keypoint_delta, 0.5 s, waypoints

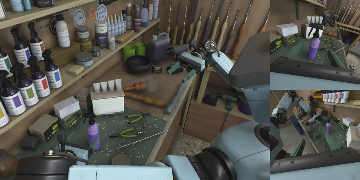R 195 443 729, -71 35 -61, -65 0 76, 70. L -182 621 527, 20 27 94, 98 3 -21, 90. Camera 780, 2 58 81, 100 -3 0

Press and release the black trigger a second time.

done
